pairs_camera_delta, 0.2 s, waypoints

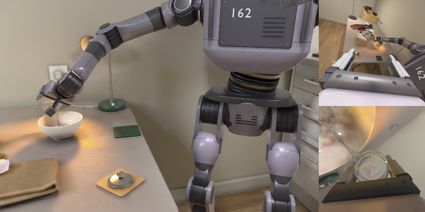R -400 -20 1050, -60 24 76, -78 -37 -50, 79. L 270 -247 645, -94 28 20, 4 -49 87, 94. Camera 441, -1 -94 -34

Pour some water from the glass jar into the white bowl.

R: position x=+0 y=-1 z=-1 rotation rx=+1.7 ry=-0.3 rz=+1.0 grip=-10 | L: position x=+0 y=+0 z=+0
